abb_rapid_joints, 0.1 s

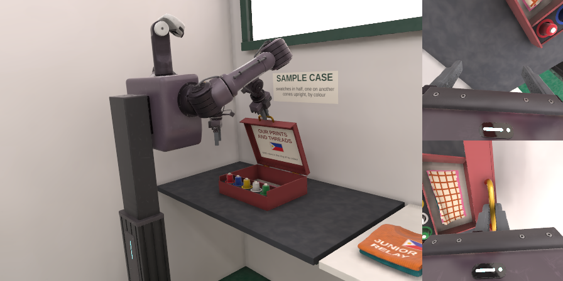R joints 120 24 -112 101 -54 -6 75, 597 -8 389, 57 23 -79, 81 -2 58, 10. L joints 115 44 -130 91 -68 18 89, 527 289 243, 0 0 -100, -72 -70 1, 110. Torso joints 837. Base. Camera -653 -1185 653, 60 78 -21, 78 -62 -8
T_ROB_R: MoveAbsJ [120.4,24.3,-112.3,101.1,-53.5,-6.1,75.3], vmax, fine, tool0;
T_ROB_R: g_MoveTo 9.9;
T_ROB_L: MoveAbsJ [115.1,43.6,-129.8,91.1,-67.7,17.6,89.0], vmax, fine, tool0;
T_ROB_L: g_MoveTo 109.9;
Set_torso [837.0];
Set_base [0.0,0.0,0.0];

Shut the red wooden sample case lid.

T_ROB_R: MoveAbsJ [120.2,26.0,-111.5,107.7,-55.0,-9.2,79.1], vmax, fine, tool0;
T_ROB_R: g_MoveTo 6.9;
Set_base [0.2,0.0,0.0];
